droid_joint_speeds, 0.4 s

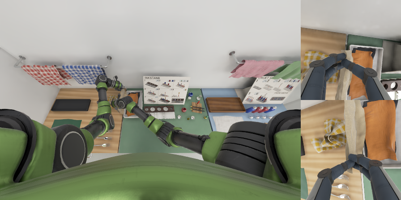R joints -51 19 71 31 -44 124, 453 286 143, 24 21 -95, -1 -98 -22, 0, tips 0 0 139, 12 3 144, -12 8 145. L joints 17 21 70 51 -91 69, 637 274 145, 29 -15 -95, 0 -99 15, 0, tips 0 -13 137, 12 -20 145, -12 -19 145. Torso joints 773. Base. Head 0 63. Camera 98 3 959, 46 0 -89, 0 -100 0

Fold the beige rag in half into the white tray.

[0.09, -0.08, 0.03, 0.12, -0.07, -0.13, 1.00, 0.000, 0.000, 0.000, 0.000, 0.000, 0.000, 0.000, 0.000, 0.000, -0.14, -0.02, -0.04, -0.09, 0.14, 0.05, 1.00, 0.000, 0.000, 0.000, 0.000, 0.000, 0.000, 0.000, 0.000, 0.000, 0.000, 0.000, 0.000, 0.000, 0.00, 0.00]
